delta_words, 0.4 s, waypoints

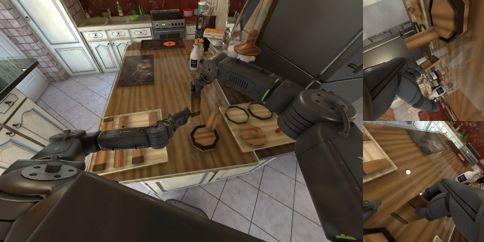R 71 406 470, 3 99 -15, -43 15 89, 3, tips 14 31 104, 20 46 105, 6 46 105, -8 36 47, -18 35 43. L -17 448 388, -18 39 90, -98 -5 -17, 68, tips 13 1 104, 18 -80 105, 3 -80 105, -11 -80 102, -23 -81 89. Base. Head 18 52. Camera 611, 0 79 61, 100 0 0

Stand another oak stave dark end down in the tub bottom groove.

R right 104 down 12 away 9 tipaway 4 ccw 25 tipleft 1 close 3t502512496i499495498m499495498r500500500l500500500 L left 73 down 25 away 20 tipnear 24 tipright 7 open 1t500500500i500500500m500500500r500500500l500500500 B500500500 E500500
